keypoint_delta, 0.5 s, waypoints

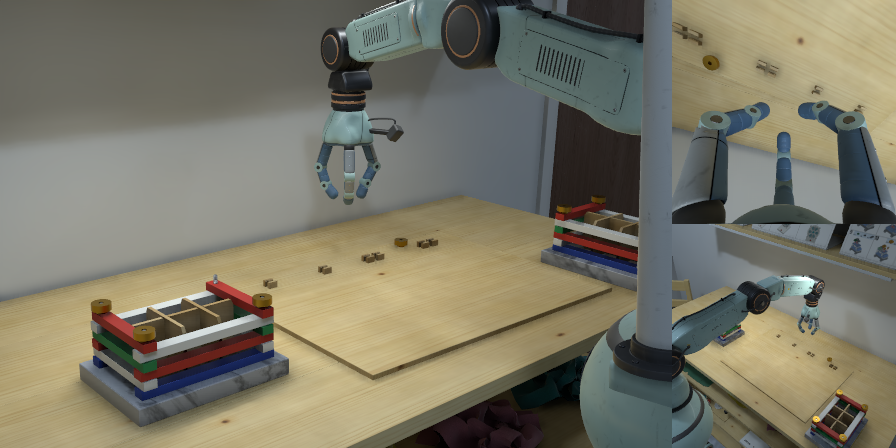R 26 377 1479, 1 100 0, -84 1 -54, 39, tips 0 -27 147, 23 14 146, -24 13 146. Base. Camera 514, 0 28 96, 100 -1 0

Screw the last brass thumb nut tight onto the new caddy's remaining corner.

R502500502504501502496501497i501501500m500500500 B499438501
